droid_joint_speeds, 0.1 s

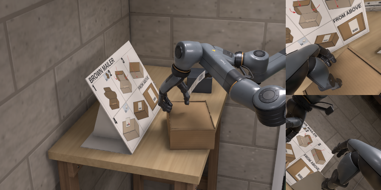R joints -8 70 -23 130 -45 -51 91, 547 -285 194, 79 -22 -57, 60 9 79, 81, tips 17 -2 123, 28 96 125, 6 97 125, -17 97 121. L joints 69 11 -52 70 51 -84 57, 624 -118 115, -34 -10 -93, -93 16 32, 47, tips 17 -15 123, 27 -80 125, 6 -79 124, -15 -79 121. Torso joints 667. Base. Camera 598 1235 773, 10 -90 -42, -99 -10 -2

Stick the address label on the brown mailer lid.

[0.02, -0.01, -0.01, -0.05, 0.01, 0.04, 0.02, 0.13, 0.000, 0.000, 0.000, 0.000, 0.000, 0.000, 0.000, 0.000, 0.000, 0.000, 0.000, 0.000, -0.12, -0.02, -0.08, 0.10, -0.09, 0.03, 0.09, 0.51, 0.000, 0.000, 0.000, 0.000, 0.000, 0.000, 0.000, 0.000, 0.000, 0.000, 0.000, 0.000, 0.001, 0.000, 0.000, 0.00]
